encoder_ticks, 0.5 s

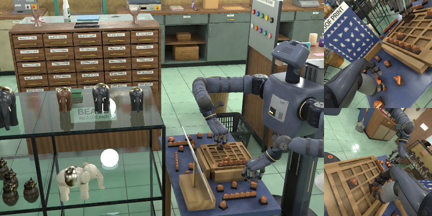R joints 87 31 -84 99 112 -65 -41, 461 0 897, 0 2 -100, -24 97 2, 8, tips 16 31 124, 25 56 125, 6 52 125, -11 42 56, -22 42 51. L joints 88 80 -93 126 75 -50 19, 460 268 856, 1 -1 -100, -85 52 -1, 22, tips 15 -28 124, 24 -66 125, 7 -66 126, -10 -40 66, -21 -39 60. Torso joints 575. Camera 1412 1380 1828, -38 -83 -41, -91 42 0
3041,2401,1094,3169,3322,1309,1581,8,16,31,124,25,56,125,6,52,125,-11,42,56,-22,42,51,3046,2957,993,3482,2902,1480,2270,22,15,-28,124,24,-66,125,7,-66,126,-10,-40,66,-21,-39,60,575

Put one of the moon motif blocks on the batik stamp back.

3014,2304,1102,3148,3341,1266,1492,0,16,42,121,23,49,123,5,47,122,-11,43,56,-22,42,51,3000,3048,986,3465,2826,1503,2352,22,14,-29,125,24,-66,125,7,-66,126,-10,-40,66,-21,-39,60,575
